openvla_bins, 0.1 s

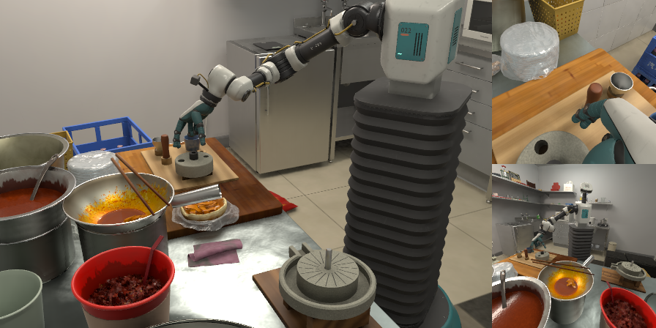R -177 -68 1573, -3 99 -12, -82 4 57, 91, tips 15 -6 125, 23 100 125, 7 101 125, -10 40 66, -21 39 59. Base. Camera 719, -1 -91 -41

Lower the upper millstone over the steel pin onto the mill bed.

127 134 129 128 128 128 235 128 126 127 128 128 128 128 128 128 128 128 128 128 128 129 128 128 128
